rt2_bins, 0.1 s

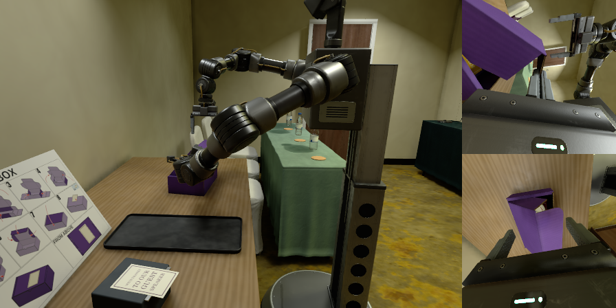R 574 -76 1051, 2 8 -100, -100 -6 -2, 103. L 540 106 994, -1 -100 0, -36 0 93, 2. Base. Camera 246 1196 1299, 15 -95 -26, -99 -16 1

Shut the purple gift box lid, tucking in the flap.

0 129 140 122 123 137 125 16 129 128 123 128 103 128 254 128 128 128
